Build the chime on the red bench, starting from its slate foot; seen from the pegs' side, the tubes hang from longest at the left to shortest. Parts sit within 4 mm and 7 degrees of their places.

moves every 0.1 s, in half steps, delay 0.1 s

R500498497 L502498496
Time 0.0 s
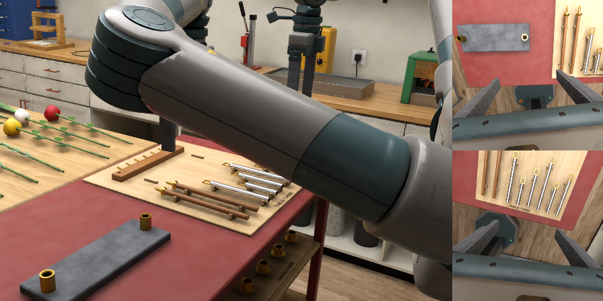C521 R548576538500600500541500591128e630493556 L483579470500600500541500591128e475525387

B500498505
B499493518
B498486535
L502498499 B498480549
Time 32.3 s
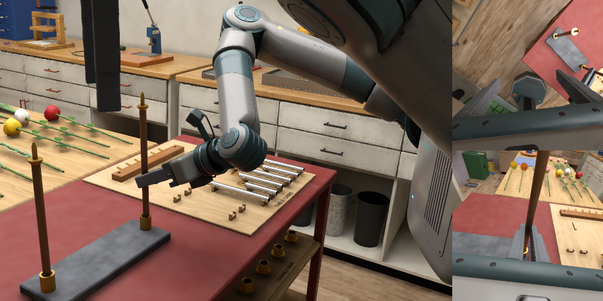C521 R459608483425548546552500585012e511532525 L462538393500600500466500594128e521498337

R503514501
R503514501
R503512501
R504512501
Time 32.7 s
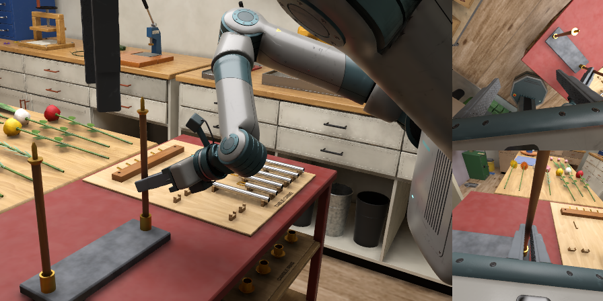C521 R459610483425547546552501585012e511534524 L462538393500600500466500594128e521498337

R504512501
R504514501
R503514501
R503514501
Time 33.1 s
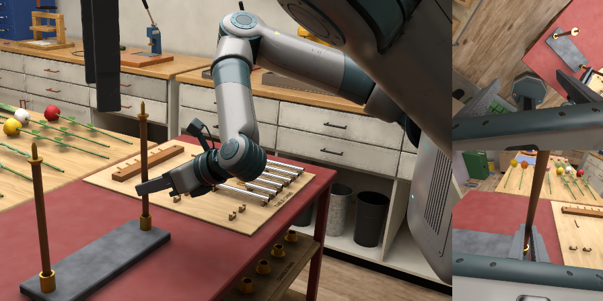C521 R459612483425547546552501585012e510536524 L462538393500600500466500594128e521498337

R503512501
R503512501
hold
hold
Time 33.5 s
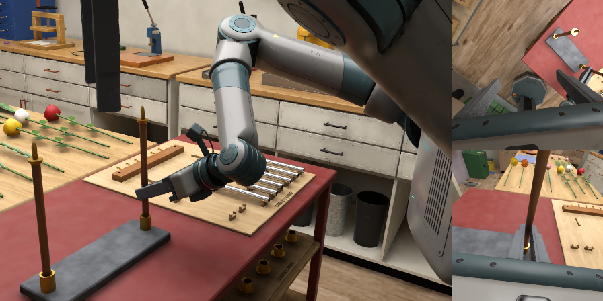C521 R459614483425548546552501585012e509537524 L462538393500600501466500594128e521498337

hold
R504500501499500498528
hold
hold
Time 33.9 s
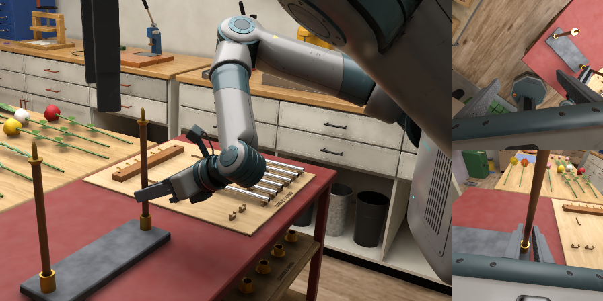C521 R459615483425548546552501585040e509537524 L462538393500600501466500594128e521498337

hold
hold
hold
R519486489
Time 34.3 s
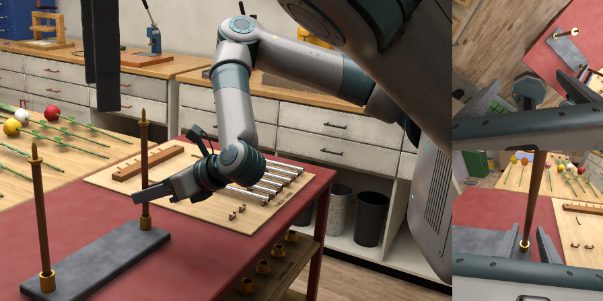C521 R459615483425548546552500585040e509537524 L462538393500600501466500594128e521498337

R539474479e499480473
R566458472499506498500e503442448
R582448475498514494500e512412432
R580452497495526491500e518408445
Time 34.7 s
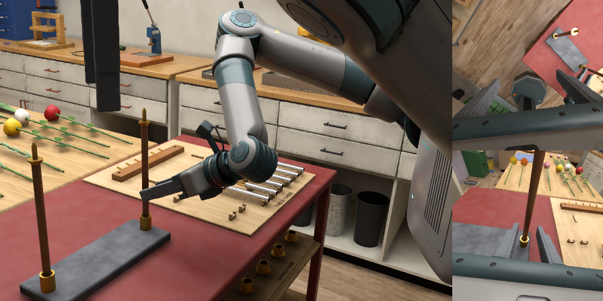C521 R465611480426549546553501585040e509534520 L462538393500600500466500594128e521498337

R566462525491536486522e526416467
R552472545486544486500e525440499
R547478553486548484500e521464524
R545480554484548485500e522470532
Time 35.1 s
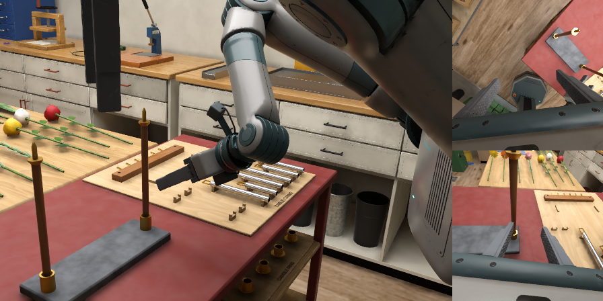C521 R477605484442557558571501570062e514518515 L463538393500600501466500594128e521498337

R544480552484548486500e527460528
R544478550483546489500e530462530
R543480548483546489500e527474539
R541480549482548492500
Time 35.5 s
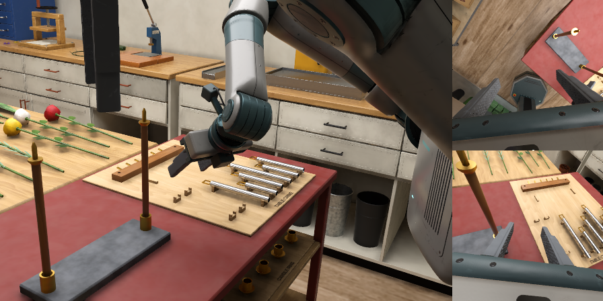C521 R483601492463566565587500549062e519512520 L463538393500600501466500594128e521498337

R537484548482548492500
R534484547483548493500
R533484545481548494500
R530484542482546496500
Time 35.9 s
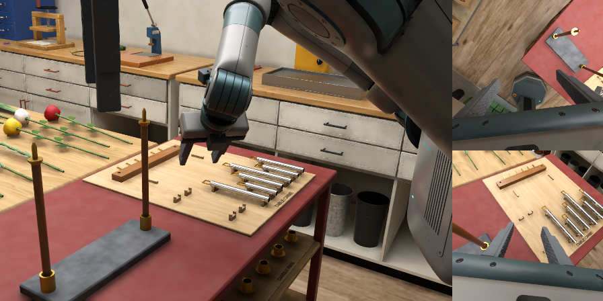C521 R489599500484574565597500524062e522512529 L462538393500600501466500594128e521498337

R528486541482546498500
R526488542485548499500
R523490541485548499500e524504549
R521490539484548502500
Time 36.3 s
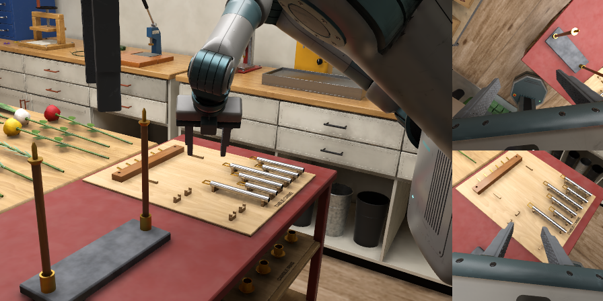C521 R493597506499580560600500500062e525512537 L463538393500600501466500594128e521498337

R520490537484548502500
R518492538484548504500
R515492537486548503500
R511494536487548505500
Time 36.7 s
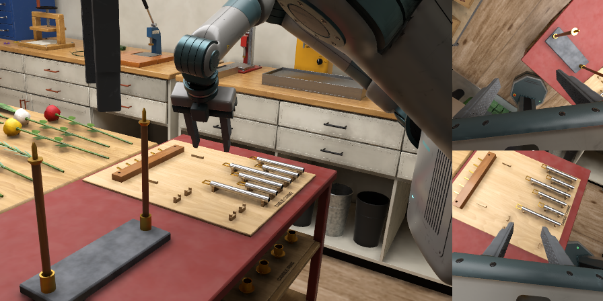C521 R495596512514585550596500473062e530513545 L462538393500600501466500594128e521498337

R508496535488548507500
R507496536489548506500
R504498535489548506500
R501498533490548508500e523510534
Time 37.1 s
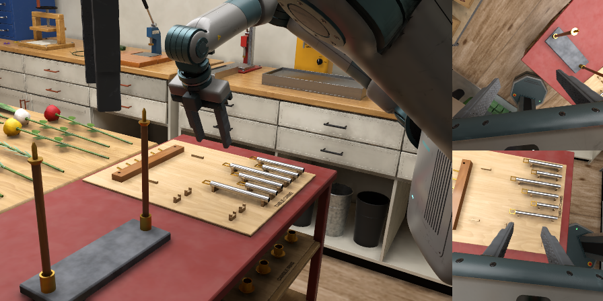C521 R496596519525589537583500445062e536516555 L462538393500600500466500594128e521498337

R498500535490550508500
R495500534493550509500
R495502534493550509500
R493502532495548508500e516526533
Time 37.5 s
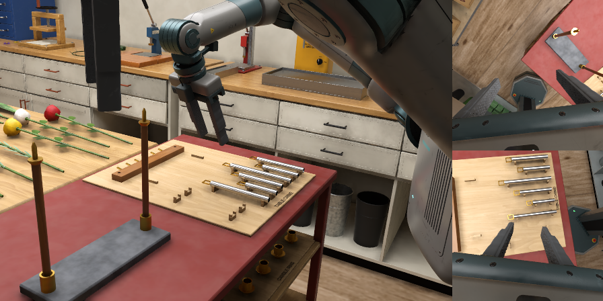C521 R495596525529592525564500423062e540518561 L462538393500600500466500594128e521498337

R488504532495548508500
R486504533495548508500
R484506531496550508500
R484506531497550510500
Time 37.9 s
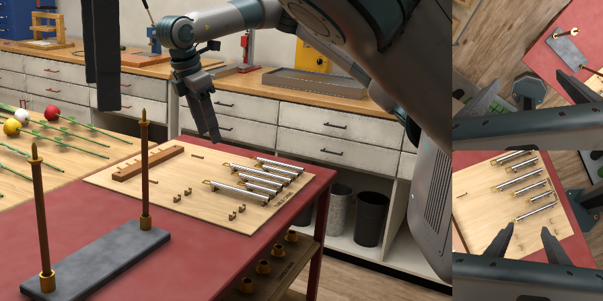C521 R493597530531594513541500409062e544521567 L462538393500600500466500594128e521498337

R481508530499550509500
R479510531499550509500
R477510530499550509500
R473512531499550509500
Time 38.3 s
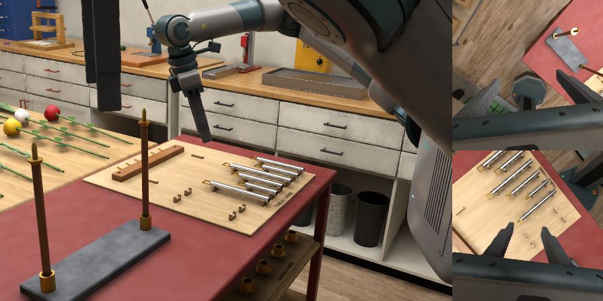C521 R489599535529596504513500401062e546524570 L463538393500600500466500594128e521498337

R473512531500550506500e503512508
R471512532500548506500e501508504
R471512532502548506500
R470512530503550508500
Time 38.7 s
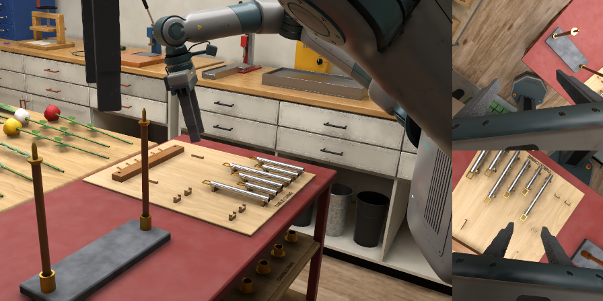C521 R484601541525597496485500401062e547525572 L462538393500600500466500594128e521498337

R470512530503550508500e500524511
R471514532503550508500e500522511
R469514532503550508500e498530511
R469512532505550507500e498534511
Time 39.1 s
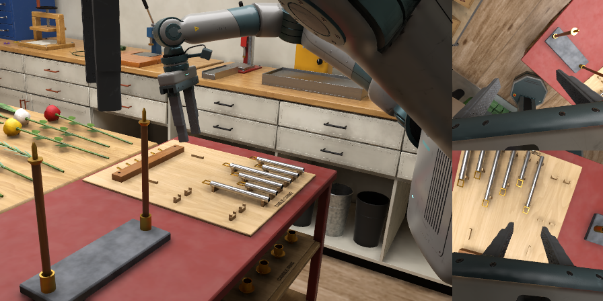C521 R480603545520598491460500408062e548528573 L463538393500600500466500594128e521498337

R469512532505550507500e496528508
R470512534505550507500
R472512534505550507500
R472512534504550505500
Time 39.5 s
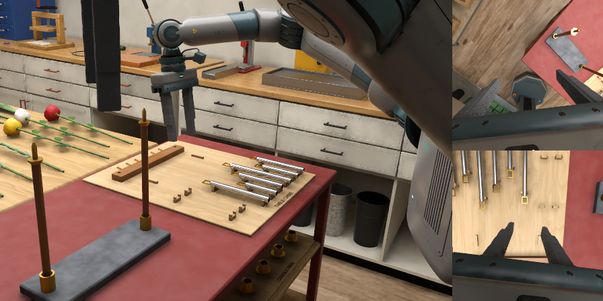C521 R474606551514598488436500423062e549532575 L462538393500600500466500594128e521498337

R469512532506550504500
R469512532506550504500
R469512532506548504500
R470512534506550504500e487522498
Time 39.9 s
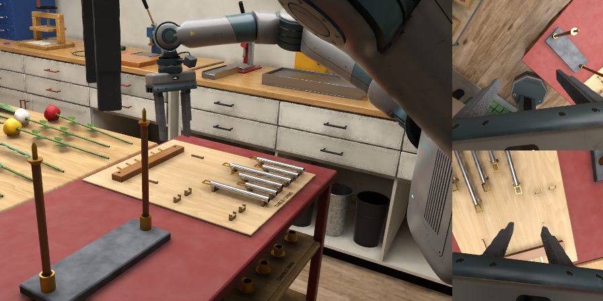C521 R469608557509599488417500445062e548533575 L462538393500600500466500594128e521498337

R472512535508550504500e484522497
R471512536508550504500
R471512536508550504500
R470512534507550502500
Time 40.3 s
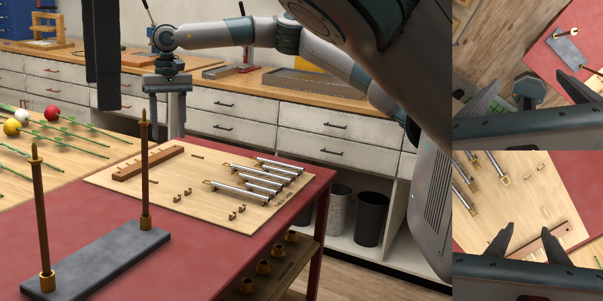C521 R463611564503599490404500474062e546536575 L463538393500600500466500594128e521498337

R472512534507550502500
R472512535507550502500
R472512535507550502500
R472512535509550501500
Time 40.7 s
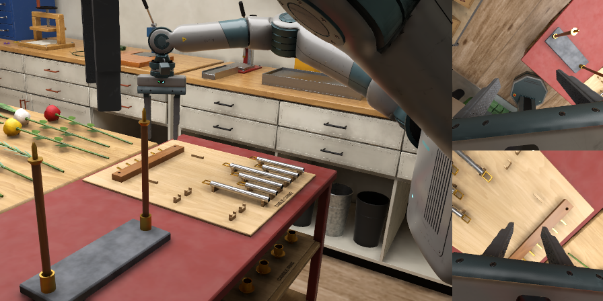C521 R459613569501600493400500499062e544537574 L462538393500600500466500594128e521498337

R472512535508550499500
R472512535508550499500e463524475
R474514535506548500500e461528476
R476524534506548500500
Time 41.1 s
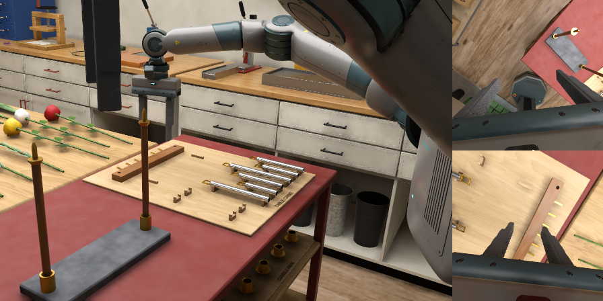C521 R454616575500600497404501527062e540539571 L462538393500600500466500594128e521498337

R479534531506544498500
R484544521506532498500
R491546512504518499500
R497532503
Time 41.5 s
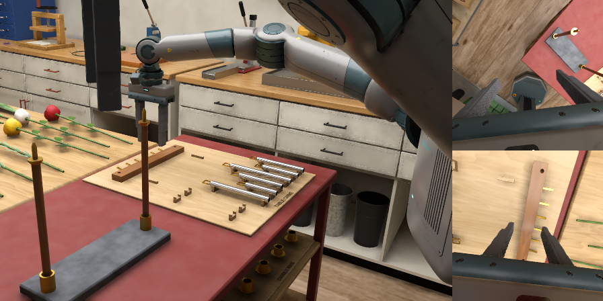C521 R450623580501600500413501549062e534545567 L462538393500600500466500594128e521498337

R500516500
hold
hold
R503498497
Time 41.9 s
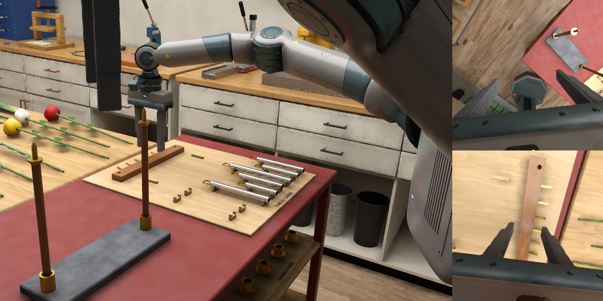C521 R449625580500600500413500550062e533546567 L463538393500600500466500594128e521498337

hold
R503506497
R503518497500502500500
R505536496
R502550495501502502500
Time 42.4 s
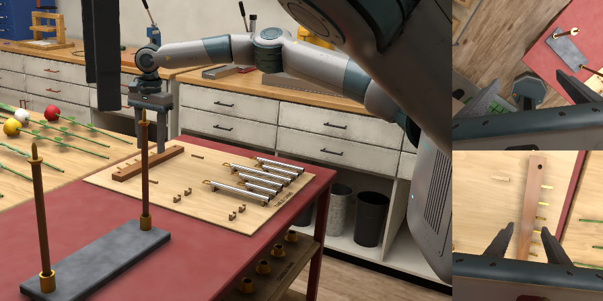C521 R450628580501600500414500550062e533548567 L463538393500600500466500594128e521498337

R502552495501502502500
R503544497
R504530499
hold
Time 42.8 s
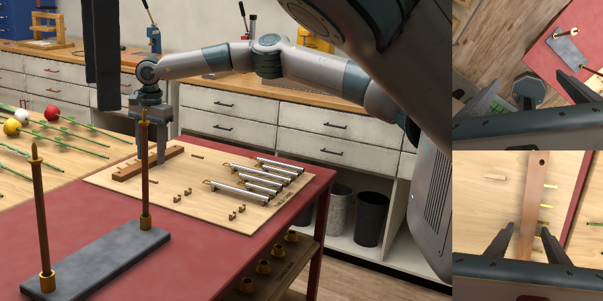C521 R450636580500600500414500551062e533551567 L462538393500600500466500594128e521498337

hold
hold
R503498497500500500460
R501498497500500500460
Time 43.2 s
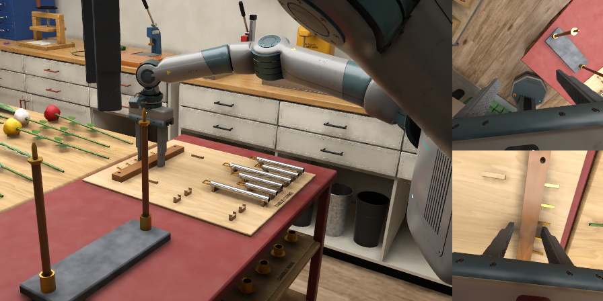C521 R450637580500600500414500551060e533552567 L463538393500600500466500594128e521498337

R501498497500500500460
R503498497500500500466
hold
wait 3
R503476497
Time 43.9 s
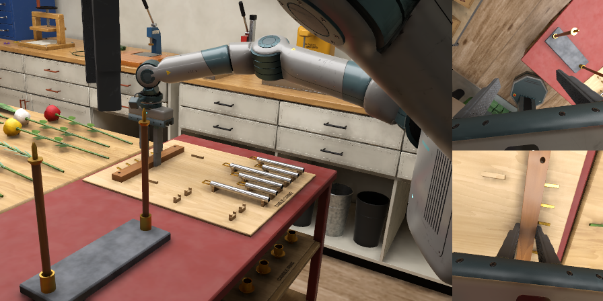C521 R450637580500600500414500551034e533552567 L462538393500600500466500594128e521498337

R503452497
R502416493501496502500
R501390485500490500500
R501384468500478500500
